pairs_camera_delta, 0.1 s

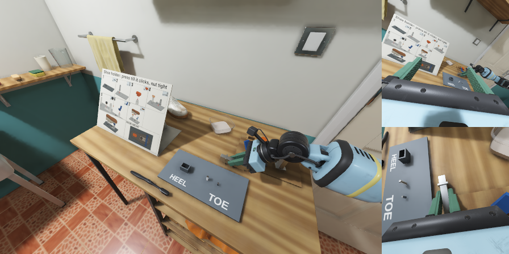R 163 132 529, -60 37 71, 45 -57 69, 15. L -360 34 231, 58 -46 67, 79 15 -59, 110. Base. Camera 466, 0 -77 -64

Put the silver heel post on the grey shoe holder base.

R: position x=-1 y=-20 z=-17 rotation rx=+0.5 ry=-0.1 rz=-0.7 grip=-15 | L: position x=+0 y=+0 z=-1 | base forward=+0 left=+0 turn_left=+0.0
